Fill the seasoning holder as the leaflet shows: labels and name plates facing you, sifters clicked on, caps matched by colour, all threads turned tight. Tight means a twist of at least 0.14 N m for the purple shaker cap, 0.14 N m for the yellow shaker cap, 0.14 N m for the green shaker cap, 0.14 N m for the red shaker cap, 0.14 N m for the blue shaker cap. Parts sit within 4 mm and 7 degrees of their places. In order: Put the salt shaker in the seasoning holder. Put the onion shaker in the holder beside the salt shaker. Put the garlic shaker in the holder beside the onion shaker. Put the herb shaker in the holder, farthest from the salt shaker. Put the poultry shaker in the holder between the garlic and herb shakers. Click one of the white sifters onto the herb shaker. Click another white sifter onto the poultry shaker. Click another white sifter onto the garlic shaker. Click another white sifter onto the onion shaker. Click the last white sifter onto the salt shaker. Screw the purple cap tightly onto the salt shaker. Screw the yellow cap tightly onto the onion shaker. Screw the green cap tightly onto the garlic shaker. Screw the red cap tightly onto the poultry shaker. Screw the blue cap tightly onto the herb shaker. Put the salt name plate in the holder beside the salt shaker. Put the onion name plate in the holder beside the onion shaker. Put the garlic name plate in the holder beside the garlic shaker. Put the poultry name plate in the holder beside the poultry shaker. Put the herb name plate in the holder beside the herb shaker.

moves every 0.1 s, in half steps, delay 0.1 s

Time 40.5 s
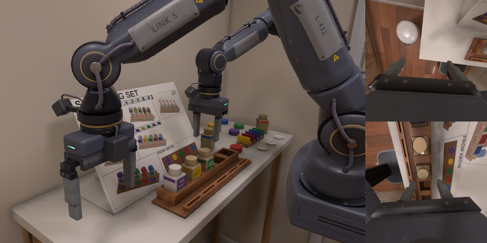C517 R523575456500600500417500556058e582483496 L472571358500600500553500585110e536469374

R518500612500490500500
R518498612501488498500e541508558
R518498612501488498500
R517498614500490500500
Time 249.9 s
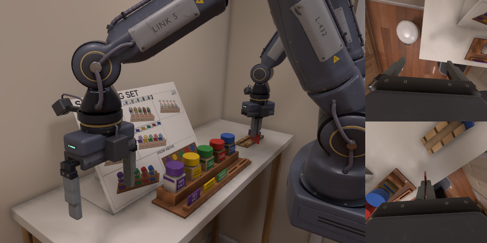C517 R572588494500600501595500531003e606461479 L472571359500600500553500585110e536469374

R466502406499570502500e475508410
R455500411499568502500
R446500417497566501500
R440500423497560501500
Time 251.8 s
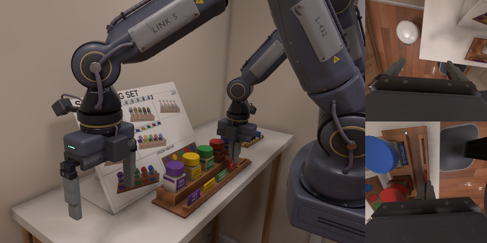C517 R546595455500600500582500443003e591475436 L472571359500600500553500585110e536469374

R503506499
R502508501
R502510501
R502510501
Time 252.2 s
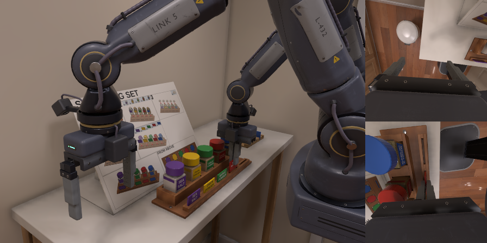C517 R546597455500600500582500443003e590475436 L472571359500600500553500585110e536469374

R503510499
R503510499
R504510501
R503510502
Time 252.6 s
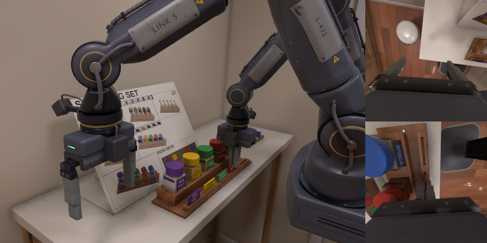C517 R546599455500600500582500443003e588477437 L472571359500600500553500585110e536469374

R503508502
R502498501
hold
hold
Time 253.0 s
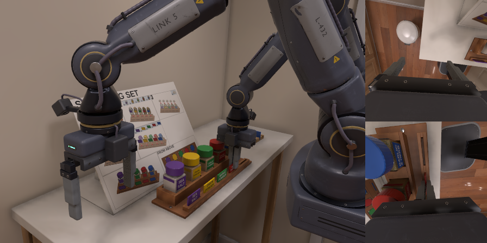C517 R546600455500600500582500443003e587477437 L472571359500600500553500585110e536469374

hold
hold
hold
R503500499500500500511
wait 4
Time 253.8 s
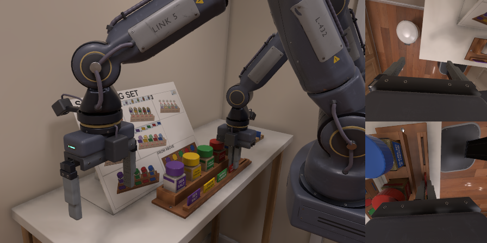C517 R546600455500600500582500443012e587477437 L472571359500600500553500585110e536469374

hold
R503496502
R509474508
R519448519
R535442537499490502500
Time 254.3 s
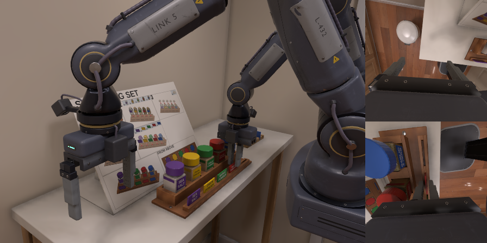C517 R547596456500600500582500443014e589476437 L471571359500600500553500585110e536469374

R553450558500476500500
R564468570500466500500
R568482575500458500506
R567490580501450498500
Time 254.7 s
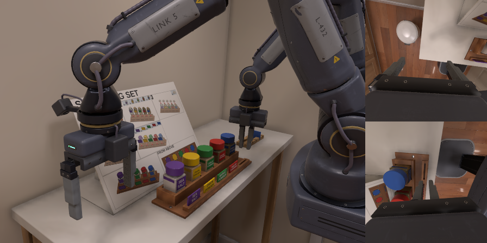C517 R558587469500600500592500460014e599466447 L472571359500600500553500585110e536469374

R565494580501446498500
R561496585500442500500
R554496585500442500500
R548496591500440500500
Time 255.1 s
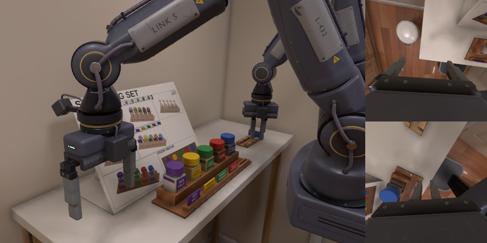C517 R572586487500600499600500500020e606460466 L472571359500600500553500585110e536470374

R540496596503440499500
R532496597503442499500
R525496600501442498500
R518496600500446500500
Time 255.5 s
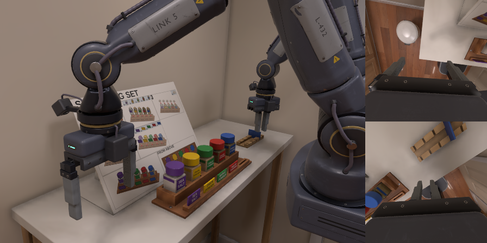C517 R580585507500600500590500544020e613460483 L472571359500600500553500585110e536470374

R514496602500450500500
R512500599500456500500
R512506596502464501500
R509518582502476501500
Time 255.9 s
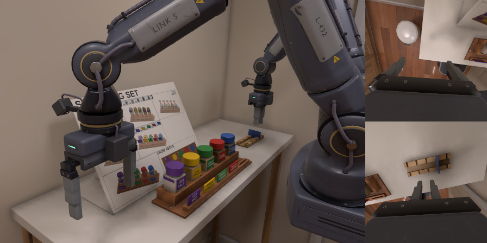C517 R582585529500600499569501573020e617463497 L472571359500600500553500585110e536470374

R508526560502488501500
R505522532
R502512511
hold
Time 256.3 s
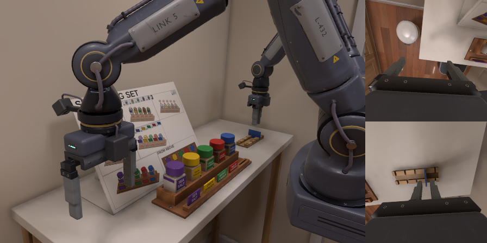C517 R583590540500600500563500578020e614468505 L472571359500600500553500585110e536470374

R501502498500500500500
hold
hold
hold
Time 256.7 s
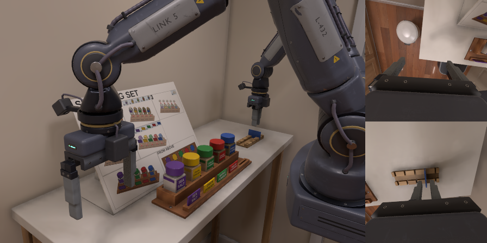C517 R583591540500600500563500578020e614468506 L472571359500600500553500585110e536470374

hold
R502520497
R502540497500498500500
R501546498
R503538499
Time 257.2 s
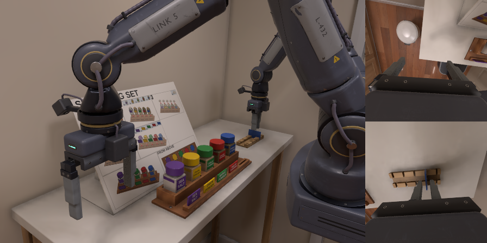C517 R583596540500600500562500579020e611470508 L472571359500600500553500585110e536470374

R501522498
hold
hold
R502498501500500500480
hold
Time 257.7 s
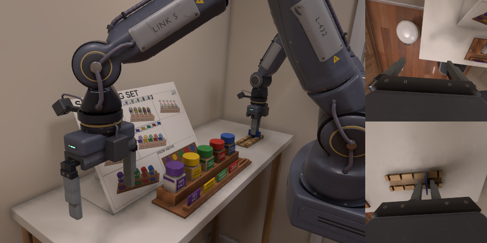C517 R583600540500600500562500579020e608473510 L472571359500600500553500585110e536469374

hold
hold
hold
hold
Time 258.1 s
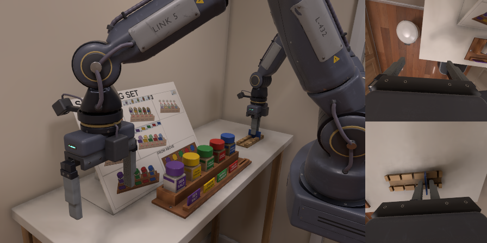C517 R583600540500600500562500579009e608474510 L472571359500600500553500585110e536470374

hold
hold
R502466497
R498438489500504500500
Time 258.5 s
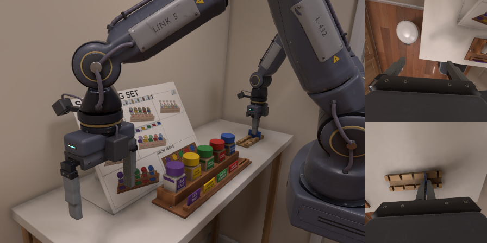C517 R583600540500600499562500579003e608474510 L472571359500600500553500585110e536470374

R488440459500516500500
R476458430501532498500
R468478410501548498500
R465494401500560500500e463484428
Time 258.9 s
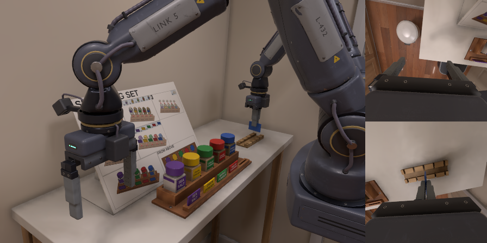C517 R579588529500600500575500566003e612466500 L472571359500600500553500585110e536470374

R466502399499570502500
R464502398499576502500
R464500398500578500500
R465500401500578500500
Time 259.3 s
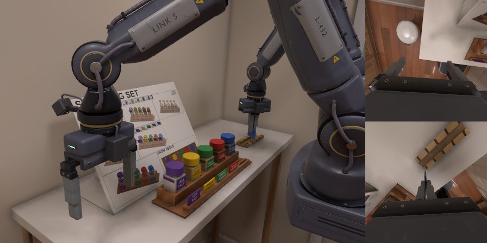C517 R571588507500600500598500519003e604463483 L472571359500600500553500585110e536469374

R465502401499578502500
R466502399499574502500
R466500402499564502500
R467502404497554501500
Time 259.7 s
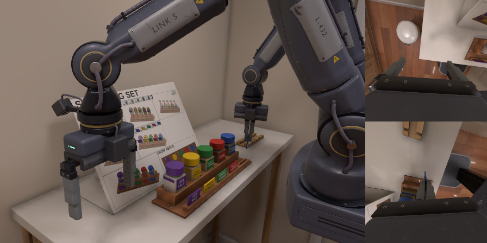C517 R563589485500600501593500464003e598464462 L472571359500600500553500585110e536469374

R474516423497536501500
R483528449500520500500
R492526476
R498516492
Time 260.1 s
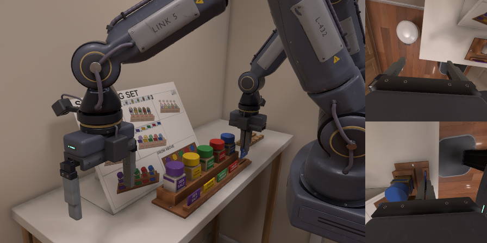C517 R557593470501600501582500442003e594469447 L472571359500600500553500585110e536469374

R502508501
R503504502499500502500
hold
R503500499
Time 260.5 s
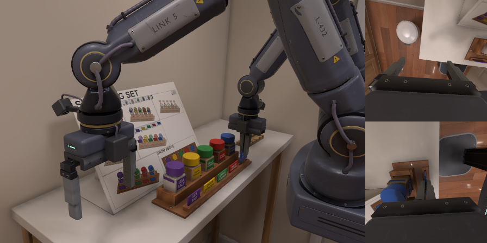C517 R557595470500600500582500442003e592470447 L472571359500600500553500585110e536469374

hold
R502500501
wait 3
R503502502
R503504502
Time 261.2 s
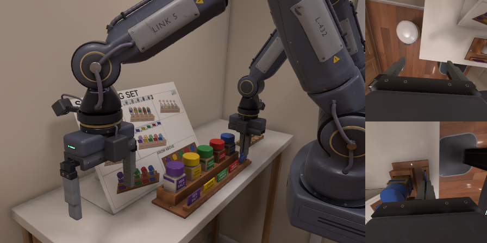C517 R557595470500600500582500442003e592470447 L472571359500600500553500585110e536469374

R502508501
R502510501
R502510501
R503510499
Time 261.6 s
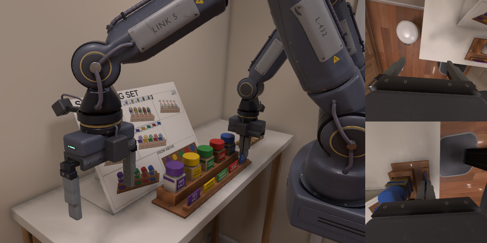C517 R557597470500600500582500442003e590471448 L472571359500600500553500585110e536469374

R503510499
R504510501
R503510502
R502510501
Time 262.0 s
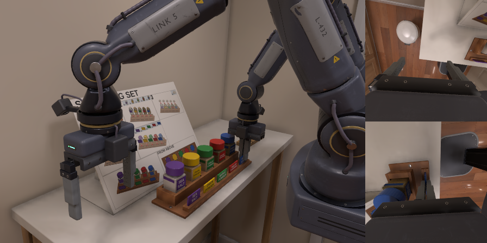C517 R557600470500600500582500442003e588472448 L472571359500600500553500585110e536469374

R502498501
hold
R503500499
hold
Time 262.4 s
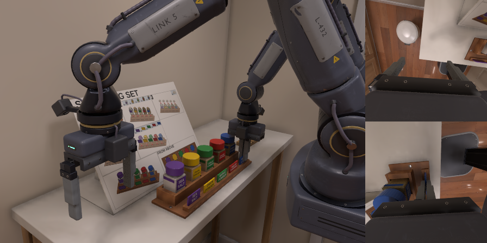C517 R557600470500600500582500442003e588472449 L472571359500600500553500585110e536470374

hold
hold
R502500501500500500511
hold
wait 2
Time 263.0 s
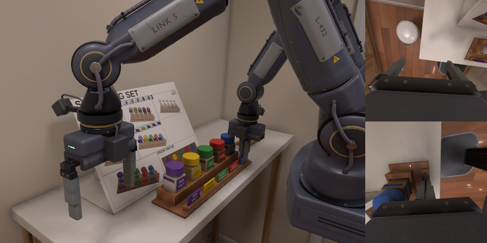C517 R557600470500600500582500442008e588472449 L472571359500600500553500585110e536469374

R502498501
R503474502
R506444506
R512420518
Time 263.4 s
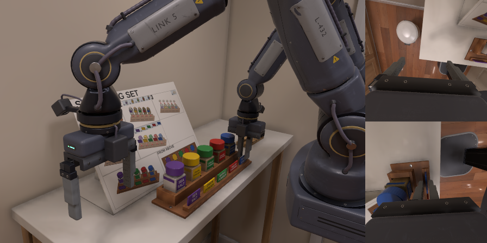C517 R557596470500600500582500442014e590471448 L471571359500600500553500585110e536469374

R520410532
R528412549
R534424565501500498540
R537434574501500498540
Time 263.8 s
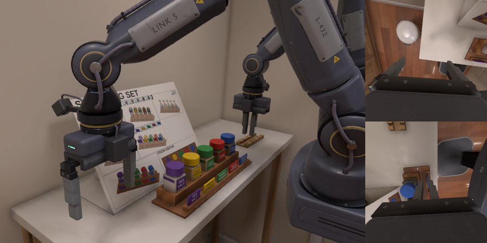C517 R561577479499600500582500442014e605462450 L472571359500600500553500585110e536469374

R541436577501500498540
R538444570500500500540
R531456558500500500540
R520472539501500498534
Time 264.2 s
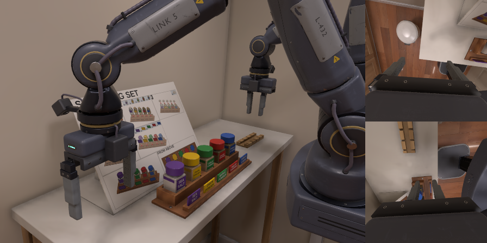C517 R569565494499600499582500442039e618456458 L472571359500600500553500585110e536470374

R509488515
hold
hold
hold
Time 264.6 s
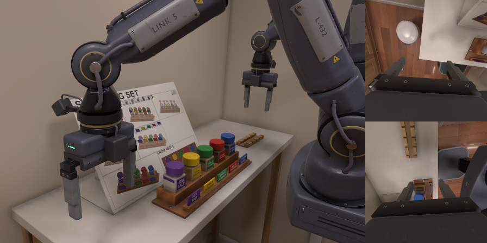C517 R570562497500600500582500442066e621456461 L472571359500600500553500585110e536470374

hold
hold
hold
hold
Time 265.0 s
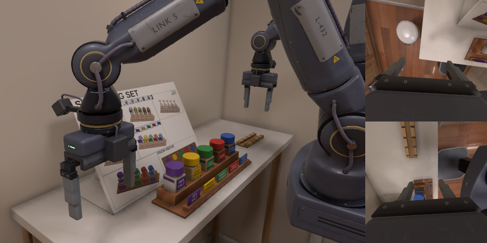C517 R570562497500600500582500442066e620456460 L472571359500600500553500585110e536470374

hold
hold
hold
hold
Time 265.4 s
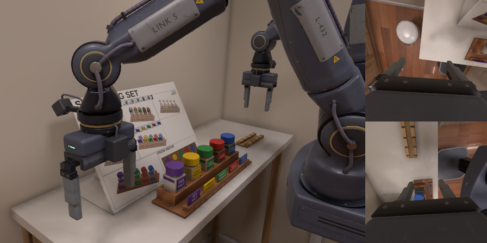C517 R570562497500600500582500442066e620456460 L472571359500600500553500585110e536470374

done
